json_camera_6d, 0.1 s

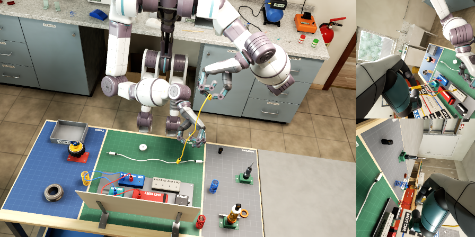R 45 122 1426, -33 92 -21, 93 28 -22, 12, tips 24 35 133, 26 81 135, 9 55 93. L 112 -76 1175, -28 93 24, 93 32 -16, 1, tips 25 -41 133, 27 -69 136, 9 -55 85. Base. Camera 1293, 10 -66 -74
{"right": {"position": [0.045, 0.122, 1.426], "rotation": [0.146, 0.269, 0.952, 0.933, 0.282, -0.222], "gripper": 0.012, "thumb": [0.024, 0.035, 0.133], "index": [0.026, 0.081, 0.135], "middle": [0.009, 0.055, 0.093]}, "left": {"position": [0.112, -0.076, 1.175], "rotation": [0.222, -0.178, 0.959, 0.933, 0.323, -0.157], "gripper": 0.001, "thumb": [0.025, -0.041, 0.133], "index": [0.027, -0.069, 0.136], "middle": [0.009, -0.055, 0.085]}, "base": [0.000, 0.000, 0.000]}

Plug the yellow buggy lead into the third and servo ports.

{"right": {"position": [0.045, 0.122, 1.426], "rotation": [0.146, 0.269, 0.952, 0.933, 0.282, -0.222], "gripper": 0.012, "thumb": [0.025, 0.035, 0.133], "index": [0.026, 0.081, 0.135], "middle": [0.009, 0.055, 0.093]}, "left": {"position": [0.112, -0.076, 1.175], "rotation": [0.222, -0.178, 0.959, 0.933, 0.323, -0.157], "gripper": 0.000, "thumb": [0.025, -0.043, 0.133], "index": [0.027, -0.066, 0.135], "middle": [0.009, -0.055, 0.085]}, "base": [0.000, 0.000, 0.000]}
